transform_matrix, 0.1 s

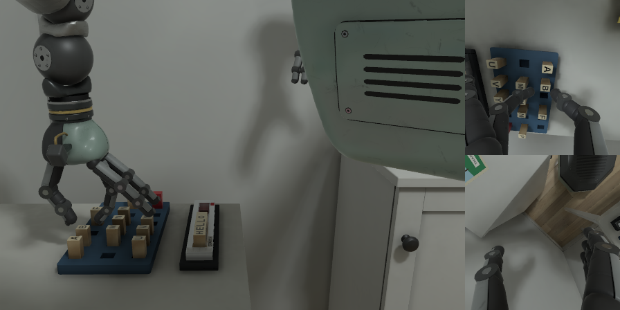R 412 -477 246, 0 0 -100, 0 100 0, 126, tips 0 -75 145, 23 74 147, 0 74 147, -23 74 147. L 509 89 66, -3 -2 -100, 77 64 -3, 26, tips 0 22 145, 23 -102 129, 0 -21 147, -23 -103 129. Base. Camera -24 403 325, 59 -76 -27, -78 -62 1
right matrix: -1.000 0.000 -0.001 0.412 0.000 1.000 0.002 -0.477 0.001 0.002 -1.000 0.246; gripper: 0.126; thumb: 0.000 -0.075 0.145; index: 0.023 0.074 0.147; middle: 0.000 0.074 0.147; ring: -0.023 0.074 0.147
left matrix: -0.639 0.769 -0.030 0.509 0.770 0.638 -0.017 0.089 0.006 -0.033 -0.999 0.066; gripper: 0.026; thumb: 0.000 0.022 0.145; index: 0.023 -0.102 0.129; middle: 0.000 -0.021 0.147; ring: -0.023 -0.103 0.129
base: 0.000 0.000 0.000

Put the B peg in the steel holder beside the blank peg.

right matrix: -1.000 0.000 -0.003 0.412 0.000 1.000 0.002 -0.477 0.003 0.002 -1.000 0.246
left matrix: -0.638 0.769 -0.025 0.512 0.770 0.638 -0.017 0.093 0.003 -0.030 -1.000 0.050; thumb: 0.000 0.023 0.145; middle: 0.000 -0.022 0.147; ring: -0.023 -0.104 0.129
